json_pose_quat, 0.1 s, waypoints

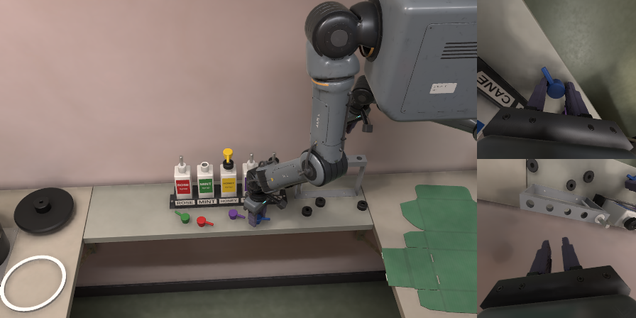R 336 69 286, 24 11 -96, -39 92 0, 24. L 191 364 18, 0 1 -100, -70 71 1, 37. Base. Camera -850 507 1336, 71 -5 -70, -7 -100 1
{"right": {"position": [0.336, 0.069, 0.286], "rotation": [0.131, -0.199, 0.971, 0.028], "gripper": 0.024}, "left": {"position": [0.191, 0.364, 0.018], "rotation": [0.000, -0.379, 0.925, 0.003], "gripper": 0.037}, "base": [0.000, 0.000, 0.000]}

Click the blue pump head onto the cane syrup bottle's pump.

{"left": {"position": [0.191, 0.363, 0.018], "rotation": [0.002, -0.377, 0.926, 0.000], "gripper": 0.010}, "base": [0.000, 0.001, 0.000]}
